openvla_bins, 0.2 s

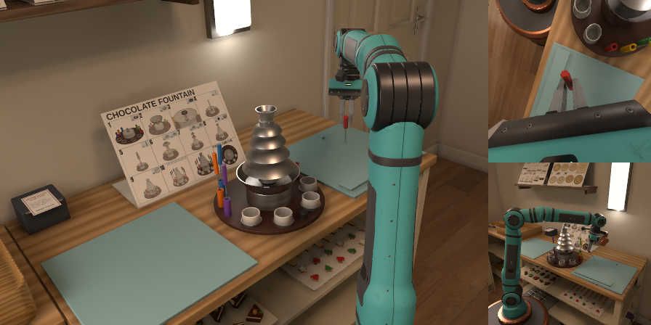R 308 -130 1335, -1 97 23, -96 -7 25, 12. Camera 729, -5 -88 -47

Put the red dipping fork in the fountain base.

113 124 123 110 144 145 15
